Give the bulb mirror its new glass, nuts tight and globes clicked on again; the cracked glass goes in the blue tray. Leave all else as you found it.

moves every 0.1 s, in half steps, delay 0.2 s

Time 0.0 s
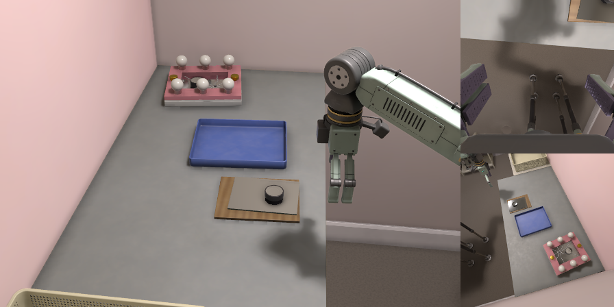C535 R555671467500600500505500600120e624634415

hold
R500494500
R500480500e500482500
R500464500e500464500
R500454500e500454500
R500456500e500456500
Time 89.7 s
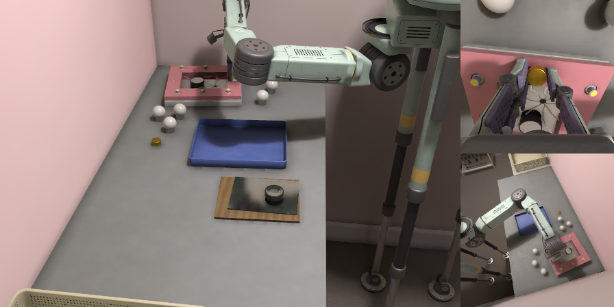C535 R502701650500600500521500402025e514649560

R498500500500392500500e504478500
R498500500498388500500
R498500500498392500500e504478502
R498500500500392500500
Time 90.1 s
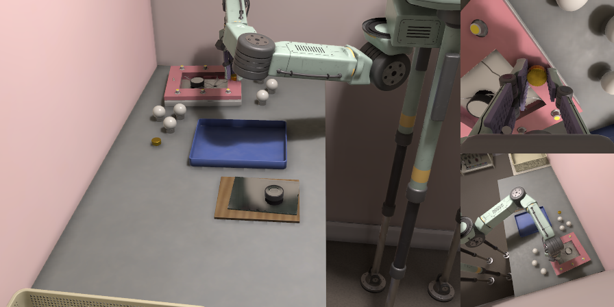C535 R502701650500600500591500459025e515644560

R498500500500388500500e506476500
R498500500500388500500
R498500500500390500500e508470501
R498500500500392500500
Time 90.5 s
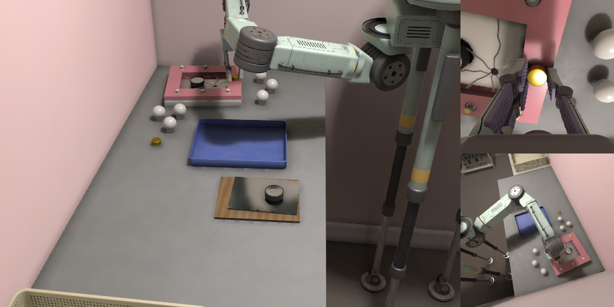C535 R502701650500600500592500539025e516640561

R498500498500390498500e508474501
R498500498500390498500
R498500498500390500500e500500500
R498500500500388500500
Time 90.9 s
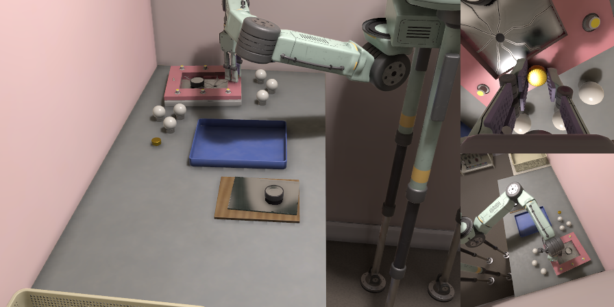C535 R502701650500600500536500593025e517634561

R498500500500390500500
R500500498500392500500e500502496
R500500498500390500500
R500500498500392500500
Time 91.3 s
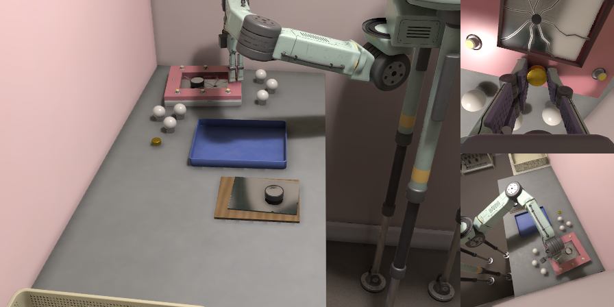C535 R502701650500600500455500589025e517634561

R500500500500390500500
R500500500500396500500e510472501
R500500500500434500500
R500500498500476500500
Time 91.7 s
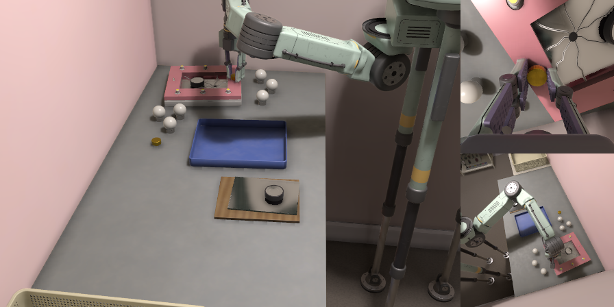C535 R502701650500600500408500539025e518632561

hold
hold
R500500500500500500510
R500500500500500500508
hold
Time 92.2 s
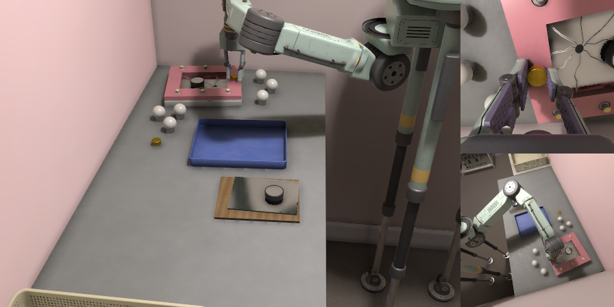C535 R502701650500600500402500520025e519629561

hold
R500500500500526500500
R500500500500568500500
R500500500500598500500e492524495
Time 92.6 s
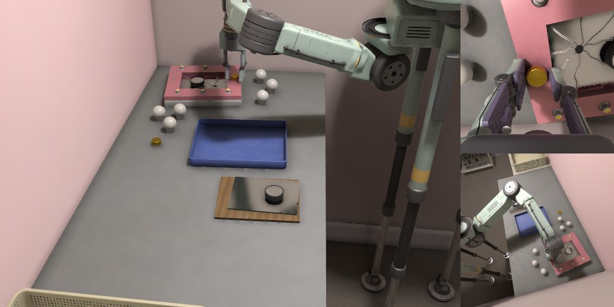C535 R502701650500600500402500522033e519630561

R500500500500608500500
R500500500500610500500e492526497
R500502500500610500500
R500500500500608500500e494522496
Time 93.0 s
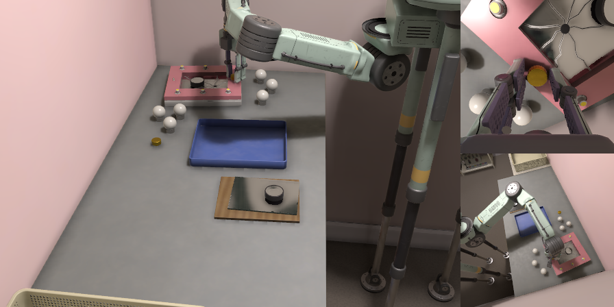C535 R502701650500600500442500581033e517636560

R500500500500608500500
R500500500500608500500
R500500502500608500500e494524502
R500500500500608500500e496516504
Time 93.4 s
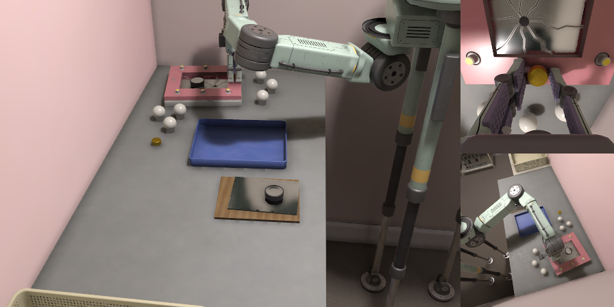C535 R502701649501600500510500600033e516640560

R500500500500608500500
R500500500500610500500e496520500
R500500500500608500500
R500500500500608502500e498512500
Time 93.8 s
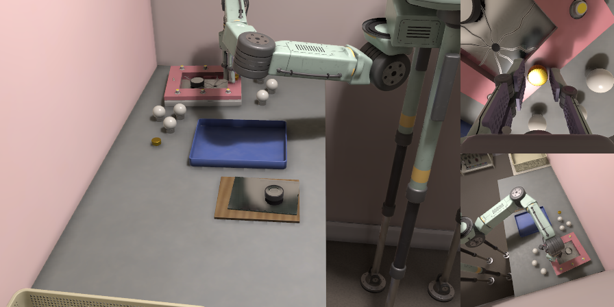C535 R502701650501600500585499553033e514647561

R500502500500610500500
R500500500500608500500e498514500
R500500500500608500500
R500500500500610500500e498514500
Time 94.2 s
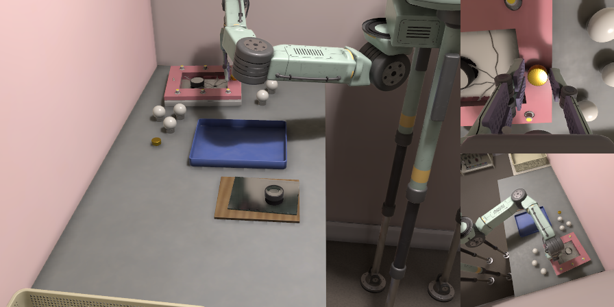C535 R502701649500600499599500484033e514649561

R500500500500608500500
R500500500500608500500e498512502
R500500502500610500500
R500500500500608500500e500506498
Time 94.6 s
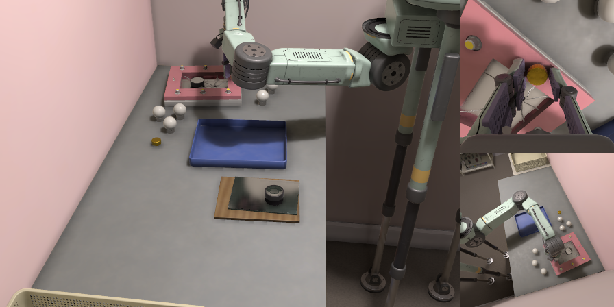C535 R502701649500600500547500412033e513653561

R500502500500612500500
R500500500500612500500e500508496
R500500500502608500500
R500500500500610500500
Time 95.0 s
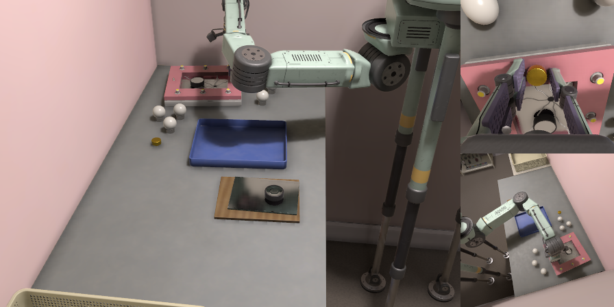C535 R501701650500600500468500405033e513655561

R500500500500610500500e498512504
R500500500500586500500
R502500500500542500500
R500502500
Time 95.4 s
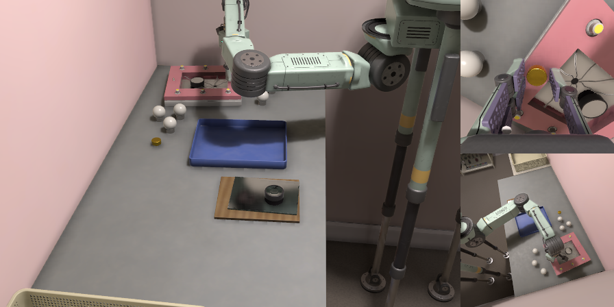C535 R501701650500600500413500450033e513658562

hold
R500500500500500500481
hold
hold
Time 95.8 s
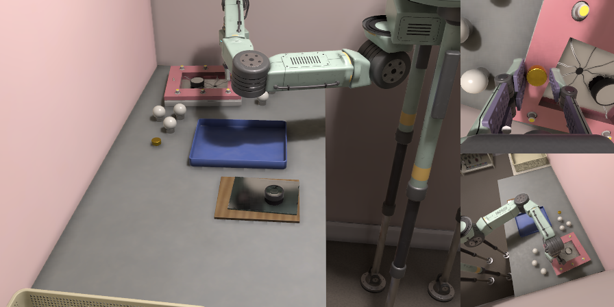C535 R501701650500600500406500467033e513658562

hold
hold
hold
hold
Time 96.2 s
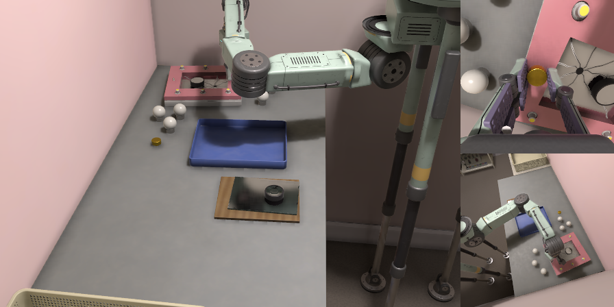C535 R502701650500600500406500467026e513658562

hold
R500500500500474500500e502492496
R500500500500432500500
R500500500500402500500
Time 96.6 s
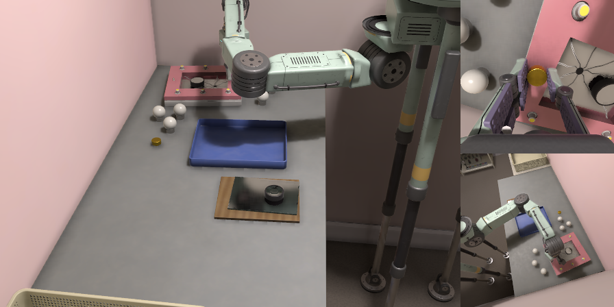C535 R502701650500600500406500465025e513657562

R500500500500392500500e500490498
R500500500500390500500
R500500500500390500500e502482496
R500500500500390500500
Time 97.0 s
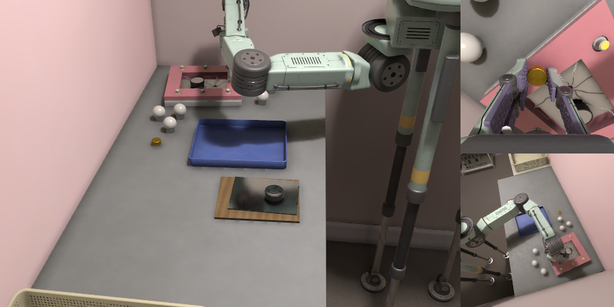C535 R502701650500600500453500412025e513656561

R500500500500390500500
R500500500500390500500e502484498
R500500500500392500500
R498500500500388500500
